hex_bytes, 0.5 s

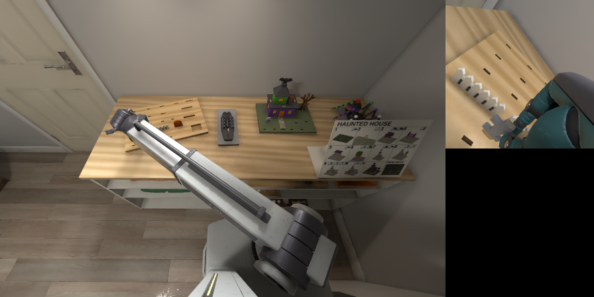R -413 685 546, 8 100 2, -30 0 95, 0, tips 21 38 123, 19 54 121, 5 29 74, -8 26 70, -18 29 63. Base. Head 0 57. Camera 799, 0 84 54, 100 0 0

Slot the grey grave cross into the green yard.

3407C16487FD802840FFF800800800800800800800800800800800800800800800800800800800800
